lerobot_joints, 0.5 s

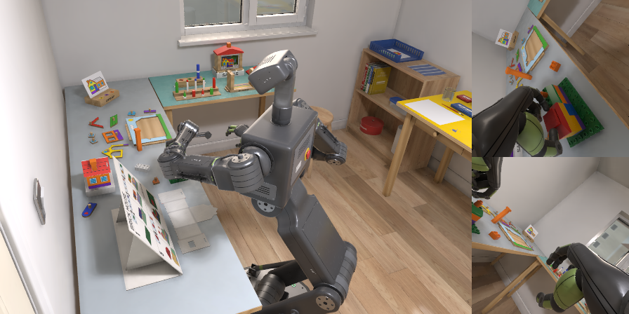R joints -39 30 10 131 -39 -31 60, 379 -382 110, 64 -30 -71, 73 -6 68, 55, tips 15 12 124, 24 81 125, 6 81 125, -10 40 66, -22 39 60. L joints 71 -5 -88 67 40 -70 37, 536 -120 83, 8 29 -95, -80 58 11, 21, tips 16 -21 107, 17 -70 108, 7 -44 65, -10 -43 58, -22 -41 53. Torso joints 396. Base. Camera -340 1080 1109, 36 -75 -56, -89 -45 3
{"right_j1.pos": -38.7, "right_j2.pos": 30.5, "right_j3.pos": 10.3, "right_j4.pos": 130.9, "right_j5.pos": -39.1, "right_j6.pos": -30.6, "right_j7.pos": 60.2, "right_grip.pos": 57, "right_thumb_x.pos": 15.2, "right_thumb_y.pos": 11.7, "right_thumb_z.pos": 124.3, "right_index_x.pos": 23.7, "right_index_y.pos": 81.4, "right_index_z.pos": 125.3, "right_middle_x.pos": 6.1, "right_middle_y.pos": 81.2, "right_middle_z.pos": 124.8, "right_ring_x.pos": -10.4, "right_ring_y.pos": 40.3, "right_ring_z.pos": 66.2, "right_little_x.pos": -21.8, "right_little_y.pos": 39.4, "right_little_z.pos": 59.7, "left_j1.pos": 71.2, "left_j2.pos": -5.4, "left_j3.pos": -88.2, "left_j4.pos": 66.5, "left_j5.pos": 40.3, "left_j6.pos": -70.0, "left_j7.pos": 36.6, "left_grip.pos": 22, "left_thumb_x.pos": 16.4, "left_thumb_y.pos": -21.0, "left_thumb_z.pos": 106.9, "left_index_x.pos": 17.2, "left_index_y.pos": -70.4, "left_index_z.pos": 107.7, "left_middle_x.pos": 6.6, "left_middle_y.pos": -44.1, "left_middle_z.pos": 64.6, "left_ring_x.pos": -9.8, "left_ring_y.pos": -42.7, "left_ring_z.pos": 57.9, "left_little_x.pos": -21.7, "left_little_y.pos": -41.4, "left_little_z.pos": 52.5, "t1.pos": 396.3, "forward.pos": 0.0, "left.pos": 0.0, "turn_left.pos": 0.0}

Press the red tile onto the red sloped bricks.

{"right_j1.pos": -38.7, "right_j2.pos": 30.5, "right_j3.pos": 10.2, "right_j4.pos": 130.9, "right_j5.pos": -39.1, "right_j6.pos": -30.6, "right_j7.pos": 60.2, "right_grip.pos": 57, "right_thumb_x.pos": 15.3, "right_thumb_y.pos": 11.8, "right_thumb_z.pos": 124.3, "right_index_x.pos": 23.6, "right_index_y.pos": 81.5, "right_index_z.pos": 125.3, "right_middle_x.pos": 6.1, "right_middle_y.pos": 81.1, "right_middle_z.pos": 124.8, "right_ring_x.pos": -10.5, "right_ring_y.pos": 40.3, "right_ring_z.pos": 65.4, "right_little_x.pos": -21.5, "right_little_y.pos": 39.4, "right_little_z.pos": 59.7, "left_j1.pos": 70.8, "left_j2.pos": -3.3, "left_j3.pos": -86.5, "left_j4.pos": 68.7, "left_j5.pos": 39.9, "left_j6.pos": -67.6, "left_j7.pos": 37.6, "left_grip.pos": 28, "left_thumb_x.pos": 16.4, "left_thumb_y.pos": -18.0, "left_thumb_z.pos": 106.9, "left_index_x.pos": 16.2, "left_index_y.pos": -75.4, "left_index_z.pos": 107.6, "left_middle_x.pos": 6.6, "left_middle_y.pos": -43.9, "left_middle_z.pos": 73.3, "left_ring_x.pos": -9.7, "left_ring_y.pos": -40.2, "left_ring_z.pos": 63.6, "left_little_x.pos": -21.1, "left_little_y.pos": -39.5, "left_little_z.pos": 57.4, "t1.pos": 396.3, "forward.pos": 0.0, "left.pos": -0.3, "turn_left.pos": 0.0}
